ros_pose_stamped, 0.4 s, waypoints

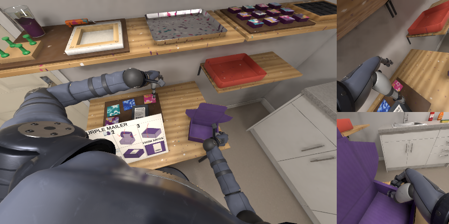R 510 -176 57, 62 18 -77, 28 -96 0, 5, tips 16 35 125, 21 56 125, 4 55 125, -12 53 122, -28 53 110. L 512 251 332, 19 -7 -98, -98 -9 -19, 96, tips 15 12 123, 23 -106 124, 6 -106 125, -10 -40 66, -21 -39 60. Base. Head 22 58. Camera 114 26 795, 49 20 -85, 37 -93 0
right_pose: {position: {x: 0.5096, y: -0.1763, z: 0.0568}, orientation: {x: -0.931, y: -0.134, z: -0.337, w: 0.047}}
right_gripper: {position: 0.0049}
right_thumb: {thumb_x: 0.0159, thumb_y: 0.0353, thumb_z: 0.1245}
right_index: {index_x: 0.0209, index_y: 0.0556, index_z: 0.1253}
right_middle: {middle_x: 0.0038, middle_y: 0.0548, middle_z: 0.1253}
right_ring: {ring_x: -0.0123, ring_y: 0.0532, ring_z: 0.1221}
right_little: {little_x: -0.0276, little_y: 0.0527, little_z: 0.1096}
left_pose: {position: {x: 0.5123, y: 0.2514, z: 0.3321}, orientation: {x: -0.732, y: 0.673, z: -0.095, w: 0.041}}
left_gripper: {position: 0.0960}
left_thumb: {thumb_x: 0.0151, thumb_y: 0.0123, thumb_z: 0.1230}
left_index: {index_x: 0.0232, index_y: -0.1055, index_z: 0.1243}
left_middle: {middle_x: 0.0059, middle_y: -0.1062, middle_z: 0.1253}
left_ring: {ring_x: -0.0097, ring_y: -0.0404, ring_z: 0.0660}
left_little: {little_x: -0.0211, little_y: -0.0393, little_z: 0.0596}
base: {forward: 0.0000, left: 0.0000, turn_left: 0.000}
head: {pan: 0.383, tilt: 1.014}

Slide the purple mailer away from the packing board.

right_pose: {position: {x: 0.5102, y: -0.1775, z: 0.0567}, orientation: {x: -0.931, y: -0.133, z: -0.337, w: 0.046}}
right_gripper: {position: 0.0000}
right_thumb: {thumb_x: 0.0158, thumb_y: 0.0433, thumb_z: 0.1225}
right_index: {index_x: 0.0209, index_y: 0.0516, index_z: 0.1243}
right_middle: {middle_x: 0.0038, middle_y: 0.0538, middle_z: 0.1243}
right_ring: {ring_x: -0.0127, ring_y: 0.0518, ring_z: 0.1217}
right_little: {little_x: -0.0270, little_y: 0.0527, little_z: 0.1094}
left_pose: {position: {x: 0.5154, y: 0.2575, z: 0.3220}, orientation: {x: -0.732, y: 0.673, z: -0.095, w: 0.041}}
left_thumb: {thumb_x: 0.0150, thumb_y: 0.0120, thumb_z: 0.1231}
left_index: {index_x: 0.0226, index_y: -0.1057, index_z: 0.1242}
left_middle: {middle_x: 0.0055, middle_y: -0.1062, middle_z: 0.1253}
left_ring: {ring_x: -0.0097, ring_y: -0.0404, ring_z: 0.0666}
left_little: {little_x: -0.0208, little_y: -0.0394, little_z: 0.0596}
